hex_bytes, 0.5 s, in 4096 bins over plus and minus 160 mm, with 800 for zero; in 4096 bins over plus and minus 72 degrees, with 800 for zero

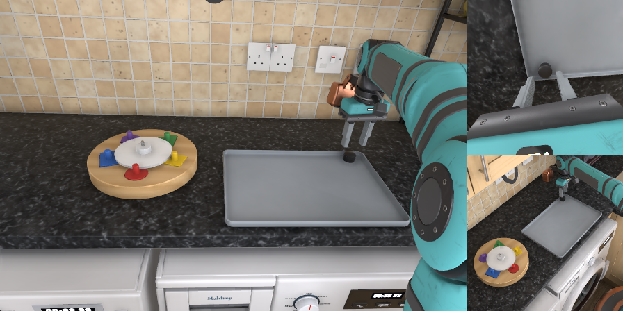R 348 411 727, 0 100 0, -98 0 -19, 43. Camera 476, 3 55 84, 100 -5 0

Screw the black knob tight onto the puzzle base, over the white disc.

8068028098008008009CB
